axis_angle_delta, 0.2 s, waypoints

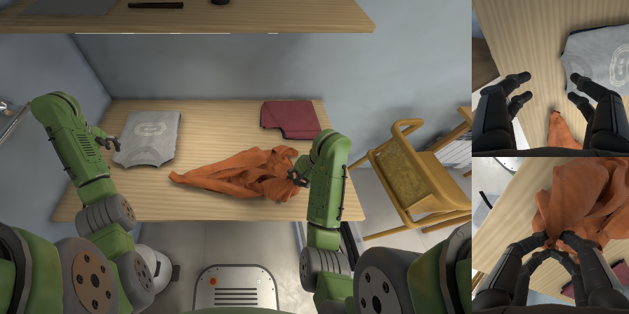R 453 -236 107, 13 6 -99, 69 71 14, 0, tips 19 -5 148, 18 11 148, -18 4 146, -18 -5 146. L 504 466 178, 9 7 -99, 98 -18 8, 62, tips 18 39 146, 18 -39 147, -18 -39 147, -18 39 147. Base. Head 0 56. Camera 104 1 776, 56 0 -83, 0 -100 0

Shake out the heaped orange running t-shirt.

right position: 0.0 -0.3 0.4; rotation: -0.07 -1.00 0.00 0.4; gripper: 0.0; thumb: 0.0 3.8 -2.8; index: 0.0 -5.1 -4.3; middle: 0.0 -4.5 -3.9; ring: 0.0 4.5 -3.9
left position: 1.8 -3.6 1.0; rotation: 0.11 -0.11 -0.99 8.6; gripper: 6.3; thumb: 0.0 0.0 0.0; index: 0.0 -0.1 0.0; middle: 0.0 -0.1 0.0; ring: 0.0 0.1 0.0
base: 0.0 0.0 0.0
